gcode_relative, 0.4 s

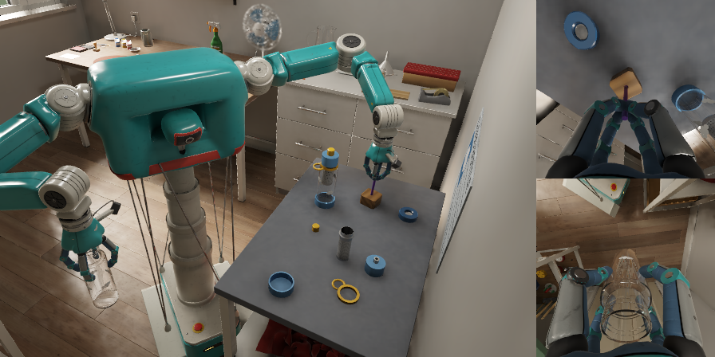R 414 -299 152, 0 0 -100, 96 -27 0, 51, tips 0 -32 122, 32 0 122, 0 32 122, -32 0 122. L 364 543 109, -2 3 -100, 57 -82 -4, 1, tips 0 6 121, 7 0 122, 0 -8 122, -7 0 122. Base. Camera 1106 -218 810, -73 37 -58, 44 90 1

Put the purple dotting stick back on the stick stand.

T1 G91 G1 X0.0 Y0.0 Z0.0 A0.0 B0.0 C0.0 S36.0
T2 G91 G1 X0.6 Y0.4 Z-13.6 A0.0 B0.0 C0.0 S0.0
